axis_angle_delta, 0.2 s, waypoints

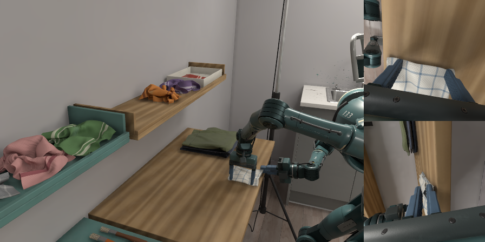R 406 -79 822, 98 -4 -19, -19 -13 -97, 10. L 480 43 816, 0 0 -100, 100 -4 0, 84. Base. Camera 242 1232 1509, 38 -86 -33, -91 -41 1

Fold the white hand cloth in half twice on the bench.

right position: -1.0 -1.0 0.0; rotation: 0.24 -0.97 -0.05 0.2; gripper: 1.3
left position: 0.0 0.0 -0.2; rotation: 0.16 -0.97 0.20 0.2
